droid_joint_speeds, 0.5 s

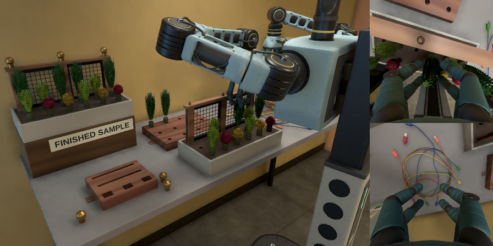R joints 108 82 -86 124 105 -106 -21, 362 -320 249, -1 1 -100, 42 91 0, 30, tips 19 -23 131, 19 23 131, -19 23 131, -19 -24 131. L joints 111 30 -94 132 -73 83 16, 282 46 193, 0 0 -100, 9 -100 0, 29, tips 19 23 131, 19 -23 131, -19 -23 131, -19 23 131. Torso joints 668. Base. Camera -248 900 552, 63 -66 -41, -73 -69 0

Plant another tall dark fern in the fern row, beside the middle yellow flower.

[0.00, 0.00, 0.00, 0.00, 0.00, 0.00, 0.00, 0.73, 0.000, 0.000, 0.000, 0.000, 0.000, 0.000, 0.000, 0.000, 0.000, 0.000, 0.000, 0.000, 0.03, 0.00, 0.06, -0.02, 0.07, 0.05, -0.02, 0.66, 0.000, -0.001, 0.000, 0.000, 0.000, 0.000, 0.000, 0.000, 0.000, 0.000, -0.002, 0.000, 0.000, 0.000, 0.000, 0.000]
